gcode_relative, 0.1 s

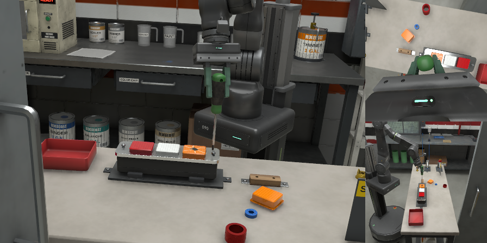R 461 152 241, 26 29 -92, 75 -66 0, 32. Base. Camera 1318 695 546, -75 -56 -36, -62 79 5

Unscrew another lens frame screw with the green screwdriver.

G91 G1 X0.3 Y0.5 Z-0.6 A-0.1 B0.0 C-8.7 S0.0
